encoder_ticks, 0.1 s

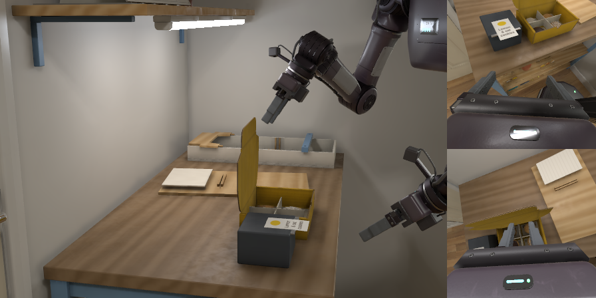R joints 6 20 -20 124 -18 -103 -94, 487 -196 255, 46 -27 -85, -69 -71 -15, 30. L joints 13 65 -46 98 -32 12 -147, 445 207 98, 32 -69 -65, -91 -41 -2, 110. Torso joints 905. Base. Camera 1147 1045 509, -38 -89 -23, -92 40 0
2122,2279,1824,3454,1843,878,982,30,2191,2790,1527,3165,1681,2185,374,110,905,0,0,2048

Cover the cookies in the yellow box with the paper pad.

2083,2295,1928,3478,1883,949,1004,30,2190,2790,1527,3167,1682,2184,374,110,905,0,0,2048
